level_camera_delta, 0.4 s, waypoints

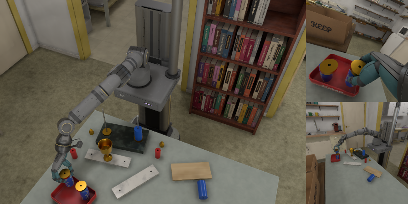R -357 1063 572, 32 90 -29, -68 1 -74, 28, tips 13 17 104, 18 56 105, 3 59 105. Base. Camera 1954, 0 73 69, 100 0 0

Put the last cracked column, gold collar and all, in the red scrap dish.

R498534500499500500486t501513497i499492498m500494498
